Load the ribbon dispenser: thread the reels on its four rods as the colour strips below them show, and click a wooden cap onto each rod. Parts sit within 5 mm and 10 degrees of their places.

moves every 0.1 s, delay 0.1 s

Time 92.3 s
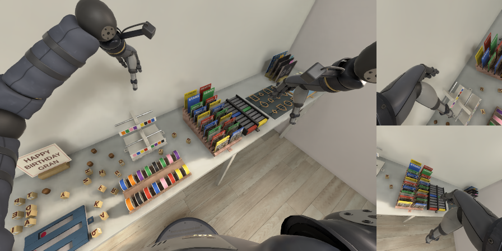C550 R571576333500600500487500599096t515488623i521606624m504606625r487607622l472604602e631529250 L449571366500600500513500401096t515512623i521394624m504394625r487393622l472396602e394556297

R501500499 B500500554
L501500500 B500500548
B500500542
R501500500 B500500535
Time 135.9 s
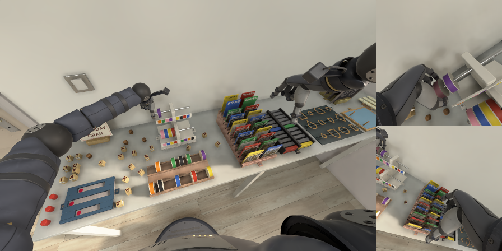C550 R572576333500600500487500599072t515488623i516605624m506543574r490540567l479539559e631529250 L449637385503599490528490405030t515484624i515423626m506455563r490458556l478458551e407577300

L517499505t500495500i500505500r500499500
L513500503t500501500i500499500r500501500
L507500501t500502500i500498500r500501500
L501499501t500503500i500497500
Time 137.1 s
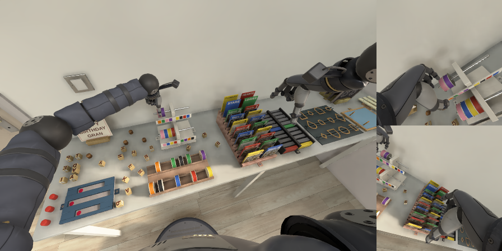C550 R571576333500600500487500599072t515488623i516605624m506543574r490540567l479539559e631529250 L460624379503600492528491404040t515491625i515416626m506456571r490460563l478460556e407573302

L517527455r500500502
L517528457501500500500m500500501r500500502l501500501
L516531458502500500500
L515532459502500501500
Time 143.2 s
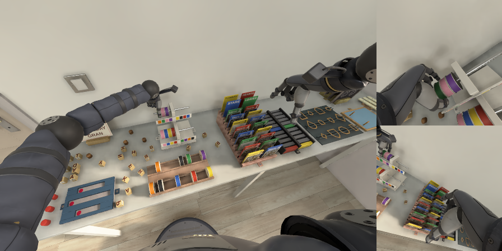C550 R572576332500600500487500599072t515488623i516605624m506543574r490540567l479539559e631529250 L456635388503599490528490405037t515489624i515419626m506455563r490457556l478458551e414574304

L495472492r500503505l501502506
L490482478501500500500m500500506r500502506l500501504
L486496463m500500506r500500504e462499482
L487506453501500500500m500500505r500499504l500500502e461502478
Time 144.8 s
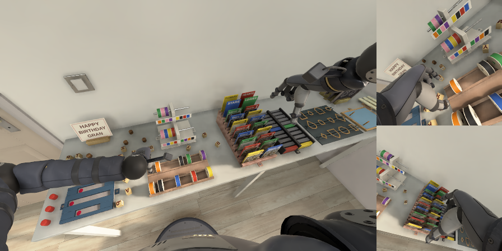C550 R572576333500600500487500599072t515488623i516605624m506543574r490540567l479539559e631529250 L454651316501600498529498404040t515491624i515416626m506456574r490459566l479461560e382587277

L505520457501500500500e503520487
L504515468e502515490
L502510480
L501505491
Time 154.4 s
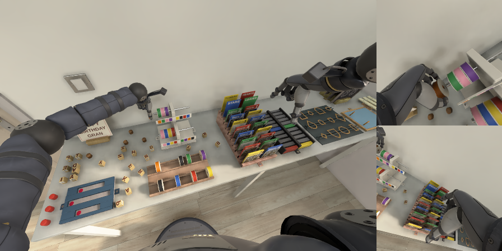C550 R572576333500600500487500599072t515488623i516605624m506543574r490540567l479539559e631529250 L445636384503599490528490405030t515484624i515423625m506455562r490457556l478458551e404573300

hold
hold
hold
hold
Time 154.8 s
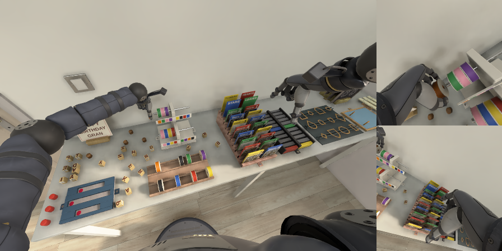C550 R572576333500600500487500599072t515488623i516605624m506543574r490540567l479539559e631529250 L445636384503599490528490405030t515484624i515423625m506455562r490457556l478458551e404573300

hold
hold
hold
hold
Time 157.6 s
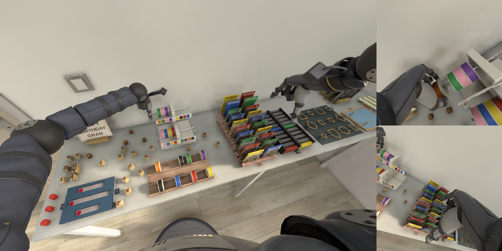C550 R572576333500600500487500599072t515488623i516605624m506543574r490540567l479539559e631529250 L445636384503599490528490405030t515484624i515423625m506455562r490457556l478458551e404573300

hold
hold
hold
hold
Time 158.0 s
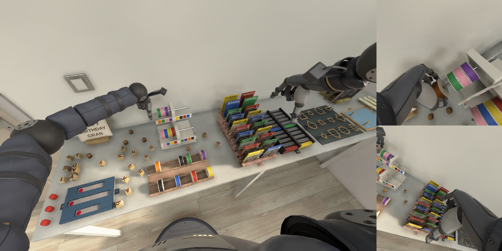C550 R572576333500600500487500599072t515488623i516605624m506543574r490540567l479539559e631529250 L445636384503599490528490405030t515484624i515423625m506455562r490457556l478458551e404573300

hold
hold
hold
hold
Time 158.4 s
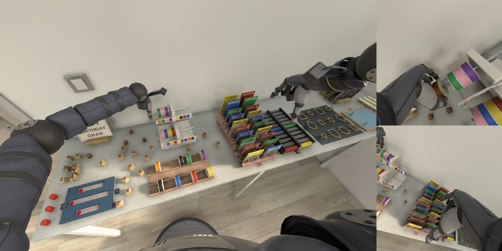C550 R572576333500600500487500599072t515488623i516605624m506543574r490540567l479539559e631529250 L445636384503599490528490405030t515484624i515423625m506455562r490457556l478458551e404573300

hold
hold
hold
hold
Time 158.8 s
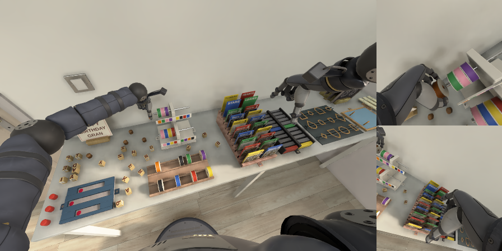C550 R572576333500600500487500599072t515488623i516605624m506543574r490540567l479539559e631529250 L445636384503599490528490405030t515484624i515423625m506455562r490457556l478458551e404573300

hold
hold
hold
hold
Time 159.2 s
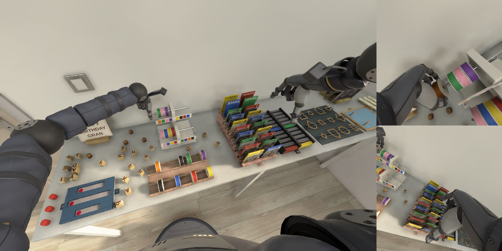C550 R572576333500600500487500599072t515488623i516605624m506543574r490540567l479539559e631529250 L445636384503599490528490405030t515484624i515423625m506455562r490457556l478458551e404573300

hold
hold
hold
hold
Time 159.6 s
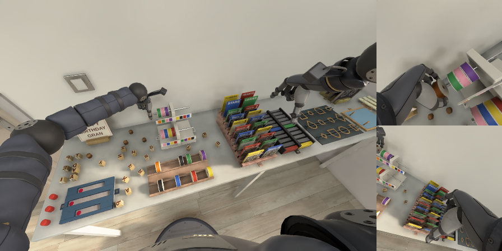C550 R572576333500600500487500599072t515488623i516605624m506543574r490540567l479539559e631529250 L445636384503599490528490405030t515484624i515423625m506455562r490457556l478458551e404573300

hold
hold
hold
hold
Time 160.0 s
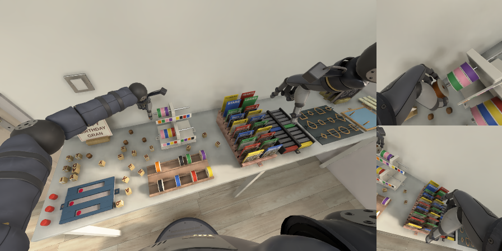C550 R572576333500600500487500599072t515488623i516605624m506543574r490540567l479539559e631529250 L445636384503599490528490405030t515484624i515423625m506455562r490457556l478458551e404573300

hold
hold
hold
hold
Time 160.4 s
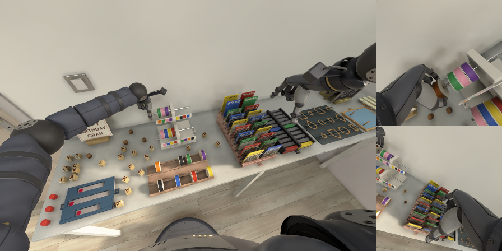C550 R572576333500600500487500599072t515488623i516605624m506543574r490540567l479539559e631529250 L445636384503599490528490405030t515484624i515423625m506455562r490457556l478458551e404573300

hold
hold
hold
hold
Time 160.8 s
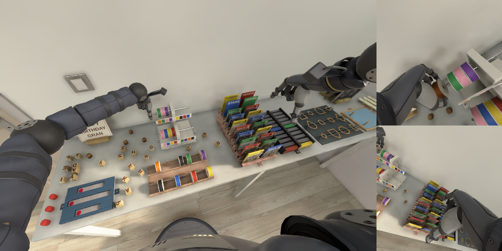C550 R572576333500600500487500599072t515488623i516605624m506543574r490540567l479539559e631529250 L445636384503599490528490405030t515484624i515423625m506455562r490457556l478458551e404573300

hold
hold
hold
hold
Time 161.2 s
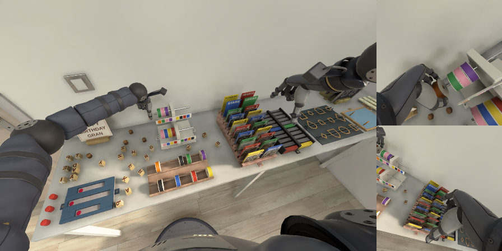C550 R572576333500600500487500599072t515488623i516605624m506543574r490540567l479539559e631529250 L445636384503599490528490405030t515484624i515423625m506455562r490457556l478458551e404573300

hold
hold
hold
hold
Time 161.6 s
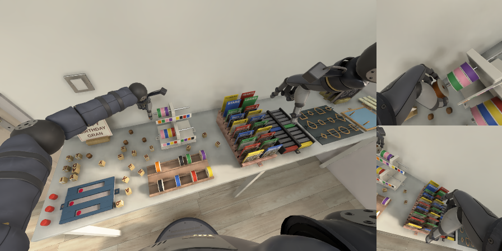C550 R572576333500600500487500599072t515488623i516605624m506543574r490540567l479539559e631529250 L445636384503599490528490405030t515484624i515423625m506455562r490457556l478458551e404573300

hold
hold
hold
hold
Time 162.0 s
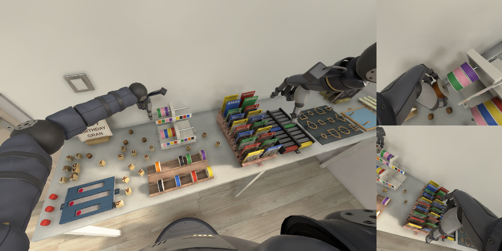C550 R572576333500600500487500599072t515488623i516605624m506543574r490540567l479539559e631529250 L445636384503599490528490405030t515484624i515423625m506455562r490457556l478458551e404573300

hold
hold
hold
hold
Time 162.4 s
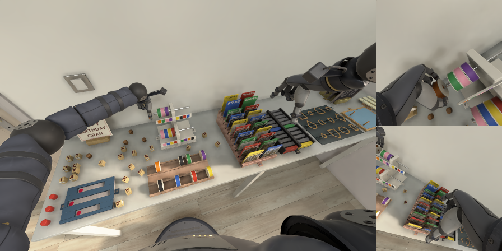C550 R572576333500600500487500599072t515488623i516605624m506543574r490540567l479539559e631529250 L445636384503599490528490405030t515484624i515423625m506455562r490457556l478458551e404573300

hold
hold
hold
hold
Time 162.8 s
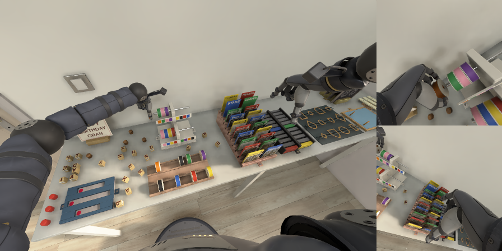C550 R572576333500600500487500599072t515488623i516605624m506543574r490540567l479539559e631529250 L445636384503599490528490405030t515484624i515423625m506455562r490457556l478458551e404573300

hold
hold
hold
hold
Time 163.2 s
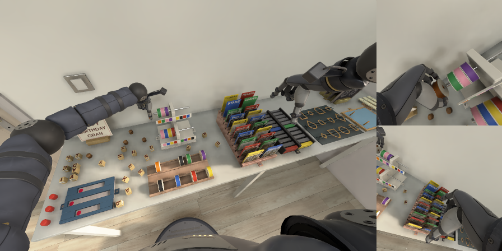C550 R572576333500600500487500599072t515488623i516605624m506543574r490540567l479539559e631529250 L445636384503599490528490405030t515484624i515423625m506455562r490457556l478458551e404573300

L504500501
L509500503
L514500504
L517500504
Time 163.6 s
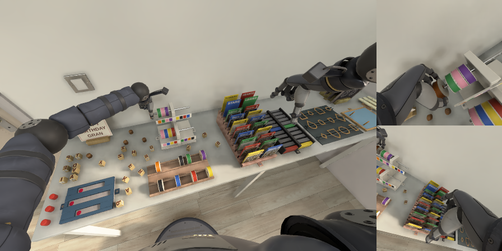C550 R572576333500600500487500599072t515488623i516605624m506543574r490540567l479539559e631529250 L448636386503599490528490405030t515484624i515423625m506455562r490457556l478458551e407574301

L518499505
L516499505t500486498i501513498
L509500503t500495500i500504500
Lt500501500i500499500
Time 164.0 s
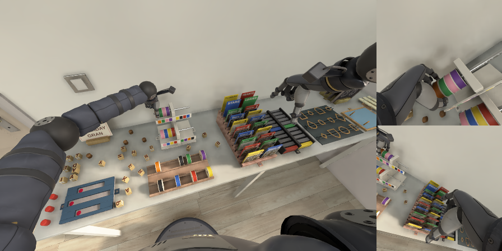C550 R571576333500600500487500599072t515488623i516605624m506543574r490540567l479539559e631529250 L454636387503599490528490405031t515485624i515423625m506455562r490457556l478458551e411574303

L500499500t500502500i500498500
Lt500503500i500497500
L500500500t500504500i500496500
hold
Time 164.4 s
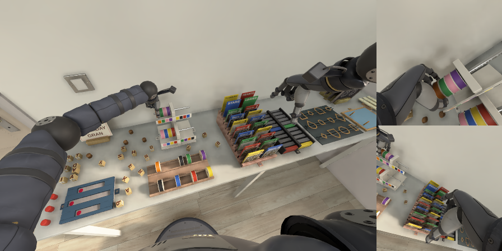C550 R572576333500600500487500599072t515488623i516605624m506543574r490540567l479539559e631529250 L454636387503599490528490405035t515488624i515420625m506455562r490457556l478458551e412574304

Lm500501503r500501502l500501502
R499501500t500504501i499496501 L500499500i500499500m500501506r500501504l500501503
R495505500499500502500t500512501i499489501 L500492500r500503505l501503504e499494501
R490512500499499506500t500511501i500489501 L499484501m500500506r500501506l501501505e497490501
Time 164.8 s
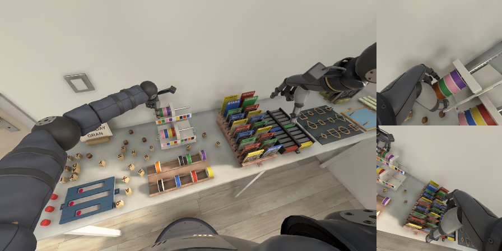C550 R571576333500600500487500599068t515490624i515603625m506543574r490540567l479539559e631529250 L454636387503599490528490405038t515490624i515417625m506456566r490459559l478459553e412574304

R482523501498499510500t500513500i500487500 L495474498m500500506r500500504e490487499
R474532501496498514500t500512500i500489500 L491469491500501500500t500499500m500500505r500499503l500500503e481484496
R469538502496498516500t500508501i500492501r500500499 L482473478501502500500r500500502
R467539502497498515500t500504500i500497500 L475481465501502500500m500500502r500500502l500500502
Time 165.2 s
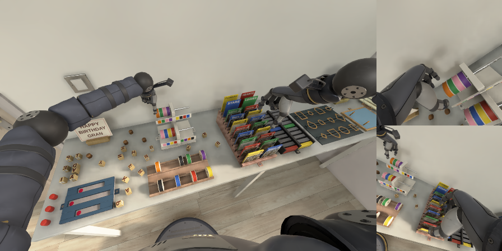C550 R561588333482598495484502599044t515506624i515587625m506543574r490540566l479539559e633538255 L451624385503600491527491404038t515490624i515417625m506456573r490459564l479461558e407568303

R466539501497498513500t500508500i500493500 L470485458501502500500
R466539501497498511500t500517498i501483498m500500497r500500497l500501498 L469486457501503500500r500500501
R467540501498498508500t500501500i500497500m501500500r499500500l500500501 L470486457501503500500
R466540502500498506500t500495500i500506500m500500501r500500501l500500501 L471486457501503500500e461489463
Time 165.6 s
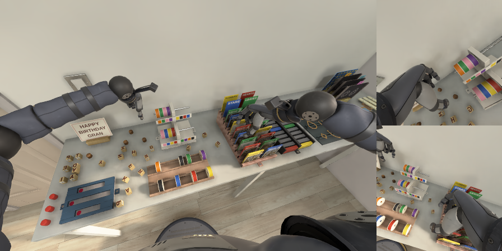C550 R546605333464593489480504598026t515518624i515575625m506543573r490540565l479540558e632566263 L439618367502600494524493403038t515490624i515417625m506457574r490459566l478461559e388566291

R465540501500498503500m500500502 L470486456501503500500
R465539501 L469486456501503500500
R465538501501498498500 L469486456501502501500
R464538501503498495500 L470486456501502501500
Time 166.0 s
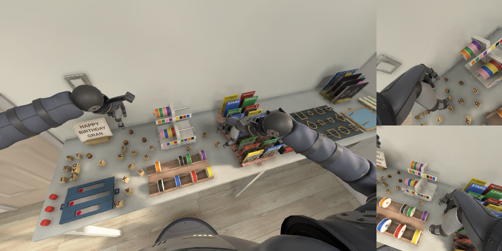C550 R530623334461591488478504597039t515510624i515584625m506543574r490540566l479539560e621591269 L426611348501600497520496402038t515490624i515417625m506457574r490459566l478460559e371562273

R464539500503498493500 L471486457501503500500
R465539500504498491500 L470486457501503500500
R464539501505498487500 L471487458501503500500
R463538501505498485500 L473487462501503500500
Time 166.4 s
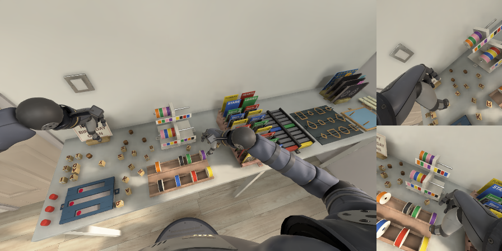C550 R515641334473596491474502597039t515510624i515584625m506543574r490540566l479539560e606608274 L413605328500600499516499401038t515490624i515417625m506457574r490459566l478460559e361558249

R464536500506498485500 L480491472
R468534500506499485500 L488494483500501500500
R476525501504499488500e468511509 L495497492
R485516501502499493500e481505507
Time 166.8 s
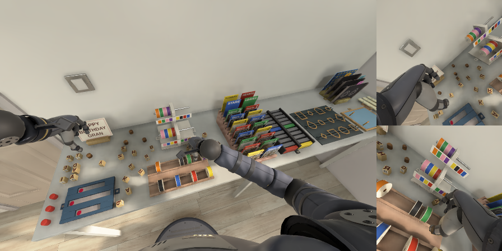C550 R501657335496600498472500596039t515510624i515584625m506543574r490540566l479539560e586620279 L405601318500600500513500401038t515490624i515417625m506457574r490459566l478460559e359554230

R494507501
R499502500501500499500
hold
hold
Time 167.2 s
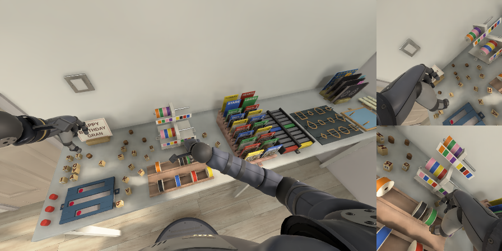C550 R498659335500600500471500596039t515510624i515584625m506543574r490540566l479539560e580621281 L405601317500600500513500401038t515490624i515417625m506457574r490459566l478460559e358554229

R500504499
R498510499
R498515500
R498518500
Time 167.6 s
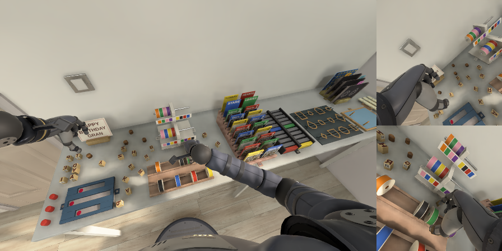C550 R497662335500600500471500596039t515510624i515584625m506543574r490540566l479539560e580622280 L405601317500600500513500401038t515490624i515417625m506457574r490459566l478460559e358554229

R499516499
R499511499t500505500i500495500 L500500500
R500506500t500512500i500488500
R500503500t500506500i500495500r500500499
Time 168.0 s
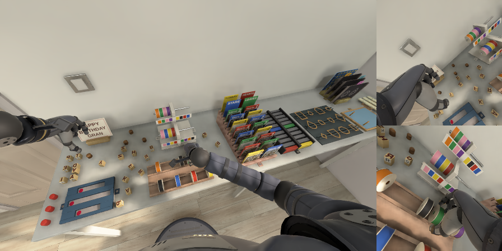C550 R497668335500600500471500596036t515512624i515582625m506543574r490540566l479539560e579623279 L405601317500600500513500401038t515490624i515417625m506457574r490459566l478460559e358554229

Rt500499500i500498500r499500500
Rt500504500i500496500
Rt501511499i501488499m500500497r500500498l500500498
R500499500t501518497i502482497r500500497l501500497
R501493500t501518497m500500497
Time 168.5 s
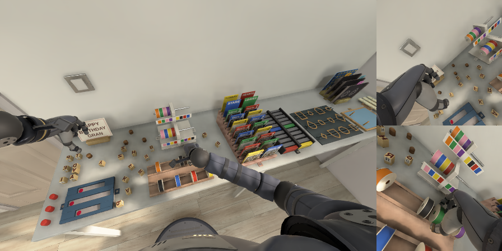C550 R497669335500600500471500596031t515515625i515577625m506543573r490540565l478539559e579623278 L405601317500600500513500401038t515490624i515417625m506457574r490459566l478460559e358554229

R501484500t501519497i502482497m500500497r500500497l501501497
R502471501m500500497r500500497
R506463502501500501500m500500497l500500498e507492510
R519468505503500501500m500500497r500500497l500500498e519489505
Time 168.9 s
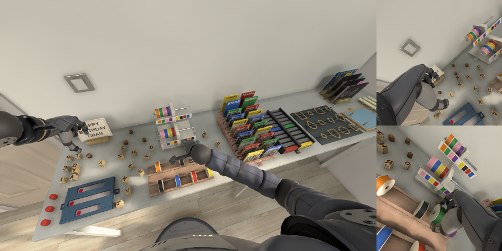C550 R498659335500600500471499596030t515515624i515577626m506544569r490540561l479540555e579622280 L405601317500600500513500401038t515490624i515417625m506457574r490459566l478460559e358554229

R531479510505500501500e530487498
R537488519507500502500m500500497r500501497l500501498e535484494
R538494529509500503500e533483493
R530498538509500503500m500500497r500501498l500501498e523486497
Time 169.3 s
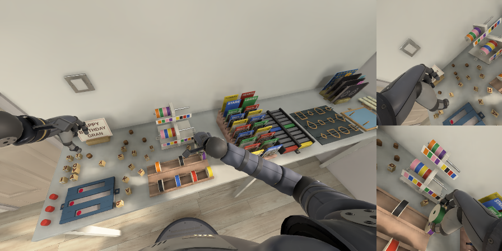C550 R511651342497599510472490595030t515515625i515577626m506544566r490540558l478540553e591617280 L405601317500600500513500401038t515490624i515417625m506457574r490459566l478460559e358554229

R520501544509500503500e510491504
R508504548510500503500e497498509
R498507548510500503500m500501499r500501499l500501499e485504511
R487508544510500503500e475508513
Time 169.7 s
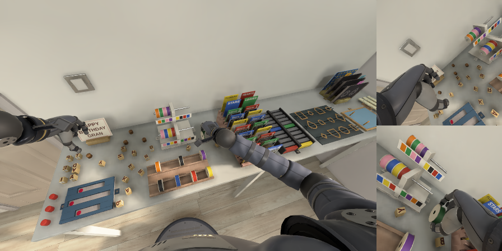C550 R518652365492596525472474592030t515515625i515577626m506544563r490541557l478541551e594613282 L405601317500600500513500401038t515490624i515417625m506457574r490459566l478460559e358554229

R481509538509500502500
R482507527506500501500r499502499
R486505515504500501500
R492502506
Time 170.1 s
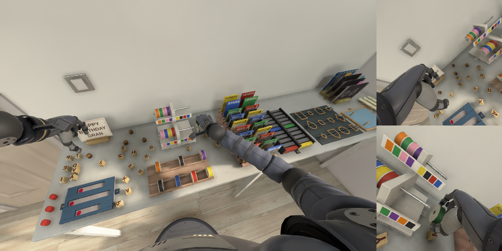C550 R511655377490594534473465590030t515515625i515577626m506545563r490542556l478542551e586616286 L405601317500600500513500401038t515490624i515417625m506457574r490459566l478460559e358554229

hold
hold
R500500500
R499500500
R496500499
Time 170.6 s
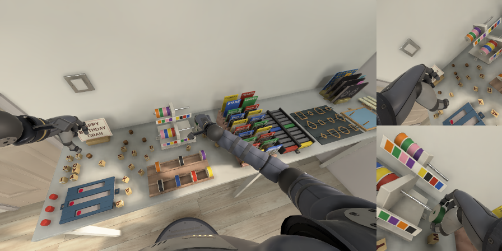C550 R510655378490593535473464589030t515515625i515577626m506545563r490543556l478542551e583616287 L405601317500600500513500401038t515490624i515417625m506457574r490459566l478460559e358554229

R493500497
R490500496
R488500496
R484500495
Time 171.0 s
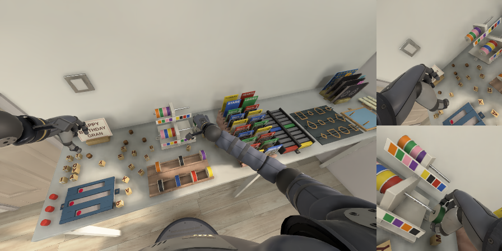C550 R507655377490593535473464589030t515515625i515577626m506545563r490543556l478542551e581617287 L405601317500600500513500401038t515490624i515417625m506457574r490459566l478460559e358554229

R481500494t501514498i501486498
R482500495t500505500i500495500
R485500496t500499500i500501500
R492499497t500498500i500502500
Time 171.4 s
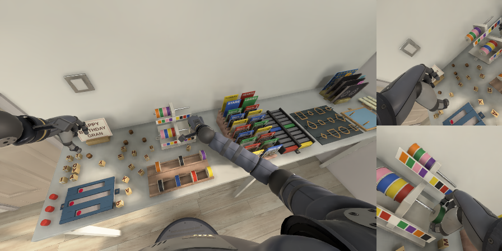C550 R500655375490593535473464589031t515515625i515577626m506545563r490543556l478542551e576620287 L405601317500600500513500401038t515490624i515417625m506457574r490459566l478460559e358554229

Rt500497500i500503500
R501493497t500496500i500504500
R502486494t500496500i500504500m500499503r500498502l500499502e507496502
R505478488499500500500i500504500m500499507r500499504e512495501
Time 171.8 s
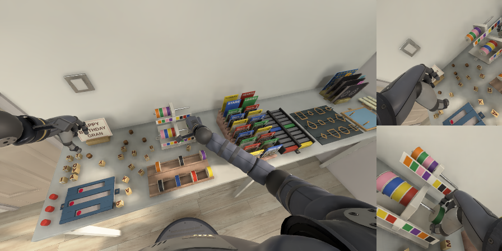C550 R497654374490593535473464589036t515512625i515580626m506545563r490543556l478542551e574620287 L405601317500600500513500401038t515490624i515417625m506457574r490459566l478460559e358554229

R509476482497500499500m500498507r500498507l501498505e516495499
R514488473493500498500m500500506l501497504e519495495
R520503467489500497500m500500505r500500504l501498505e522496491
R524513463487500496500m500501504r500500502l501499504e523497487
